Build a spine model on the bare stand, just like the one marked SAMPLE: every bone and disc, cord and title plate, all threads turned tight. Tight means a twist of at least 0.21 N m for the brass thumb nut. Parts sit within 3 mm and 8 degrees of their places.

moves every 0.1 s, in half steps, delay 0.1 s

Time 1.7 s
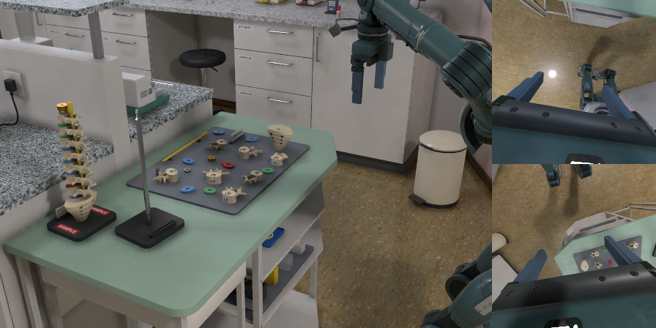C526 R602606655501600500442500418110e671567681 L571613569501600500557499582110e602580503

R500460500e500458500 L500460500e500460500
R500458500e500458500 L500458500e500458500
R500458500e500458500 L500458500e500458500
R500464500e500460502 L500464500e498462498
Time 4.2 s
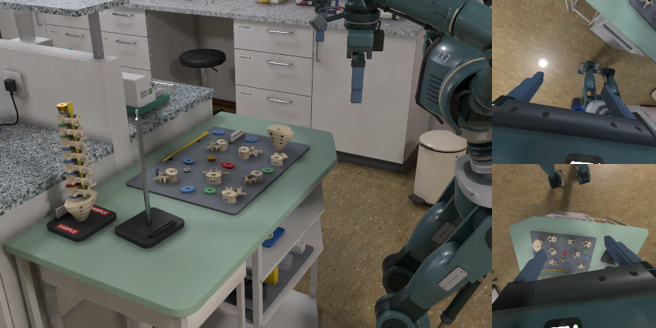C526 R546593620501600500485500401110e601551676 L556600529501600501515499599110e612564485

B546510583
B545510581
B544510579
B542509576
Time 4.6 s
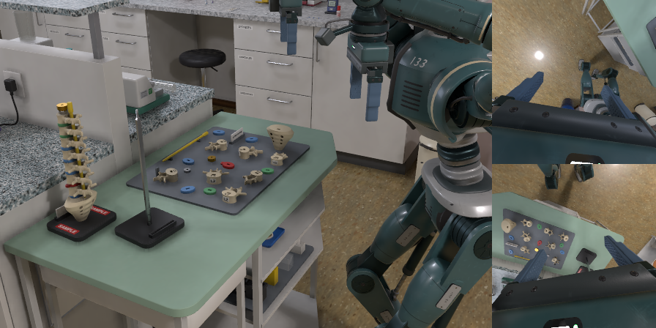C526 R524593592501600500509500400110e564551660 L556600506500600501490499599110e621564477

B540508573
B537508567
B534507561
B531506555
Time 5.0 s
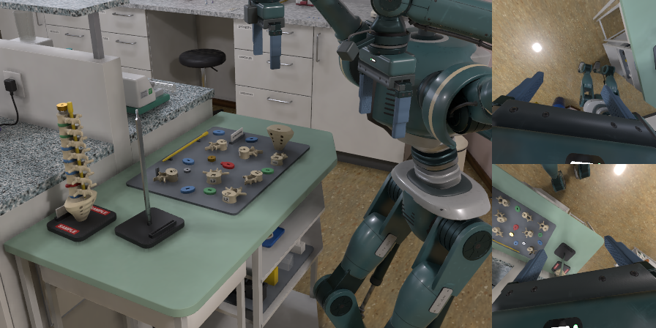C526 R511593565501600500530500405110e535551638 L561600487500600501469499595110e631564472

B527505548
B522504539
B516503530
B511502521
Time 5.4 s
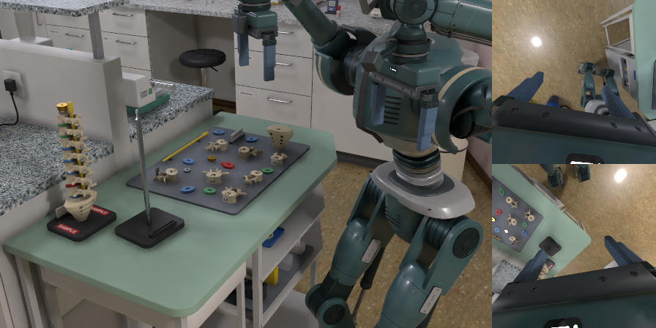C526 R506593546501600501542500409110e519551621 L566600476500600501457499590110e637564470

B506501511
hold
hold
hold
